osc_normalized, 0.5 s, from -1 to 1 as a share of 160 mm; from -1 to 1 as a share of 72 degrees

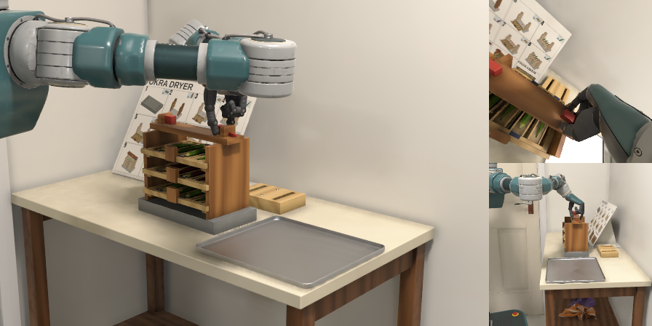R 485 -237 1005, 0 -1 -100, 96 -27 0, 15, tips 15 26 124, 15 67 126, 7 44 74, -10 40 66, -22 39 59. Base. Camera -942 -1022 1342, 86 44 -25, 46 -89 0

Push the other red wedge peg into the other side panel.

[-0.195, 0.089, 0.459, 0.000, 0.000, 0.000, 0.29, 0.001, -0.080, 0.000, 0.001, 0.081, 0.000, 0.000, 0.000, 0.000, 0.000, 0.000, 0.000, 0.000, 0.000, 0.000, 0.000, 0.000, 0.000]
